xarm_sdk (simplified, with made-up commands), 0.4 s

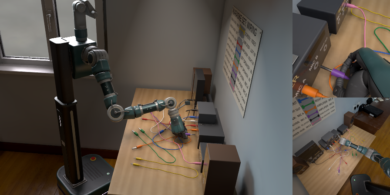R 340 -661 805, 50 -21 -84, -69 -68 -24, 3, tips 19 34 106, 19 58 108, 6 45 62, -10 43 55, -22 42 51. Base. Camera -750 -1524 1767, 59 66 -46, 76 -65 2
arm.set_servo_cartesian([339.8, -661.3, 804.8, -163.8, -29.2, -53.1])
arm.set_gripper_position(24)
arm.move_thumb(19.3, 34.0, 106.1)
arm.move_index(18.8, 58.3, 107.7)
arm.move_middle(6.4, 45.2, 62.0)
arm.move_ring(-10.1, 43.2, 55.5)
arm.move_little(-21.9, 41.9, 50.6)
base.move(0.0, 0.0, 0.0)

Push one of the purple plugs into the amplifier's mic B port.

arm.set_servo_cartesian([347.4, -666.1, 805.0, -163.8, -29.2, -53.1])
arm.set_gripper_position(0)
arm.move_thumb(20.2, 42.6, 102.5)
arm.move_index(20.3, 49.2, 103.4)
arm.move_middle(6.5, 45.0, 61.7)
arm.move_ring(-10.2, 42.8, 55.5)
arm.move_little(-21.4, 41.6, 50.6)
base.move(0.1, -0.1, 0.0)
